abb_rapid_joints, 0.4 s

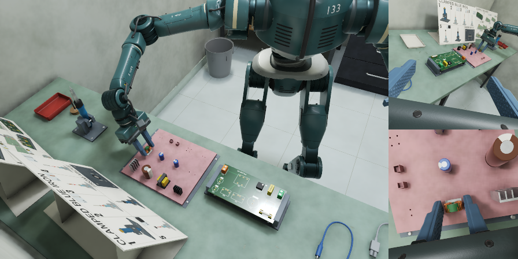R joints 47 80 -59 83 -76 72 -74, 427 -475 813, 11 32 -94, 95 -33 0, 32. L joints 18 28 20 118 -82 91 -30, 423 218 1039, 37 -90 -24, -91 -40 10, 110. Torso joints 337. Base. Camera 970 -136 1562, -64 -19 -74, -20 98 -8
T_ROB_R: MoveAbsJ [47.4,79.5,-58.6,82.7,-76.3,72.5,-74.2], vmax, fine, tool0;
T_ROB_R: g_MoveTo 31.9;
T_ROB_L: MoveAbsJ [18.4,27.8,20.4,118.4,-81.9,90.7,-29.7], vmax, fine, tool0;
T_ROB_L: g_MoveTo 110.0;
Set_torso [337.0];
Set_base [0.0,0.0,0.0];

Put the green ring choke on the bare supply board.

T_ROB_R: MoveAbsJ [47.6,79.6,-58.4,82.9,-76.3,72.8,-74.0], vmax, fine, tool0;
T_ROB_R: g_MoveTo 0.0;
Set_base [-0.1,0.0,0.0];
